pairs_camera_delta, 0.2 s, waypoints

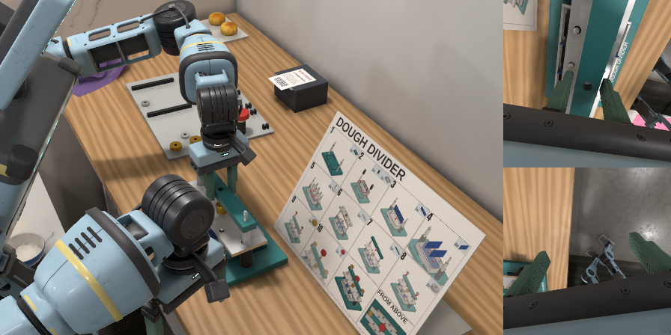R -90 218 917, 1 79 61, -65 47 -60, 110. L -63 47 1301, 1 79 61, -88 30 -38, 38. Base. Camera 1789, -1 -79 -61

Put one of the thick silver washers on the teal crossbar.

R: position x=+0 y=-1 z=+0 rotation rx=+0.3 ry=-0.4 rz=-0.5 | L: position x=+0 y=-24 z=-18 rotation rx=+0.4 ry=-0.1 rz=+0.0 | base forward=-1 left=+0 turn_left=+0.0
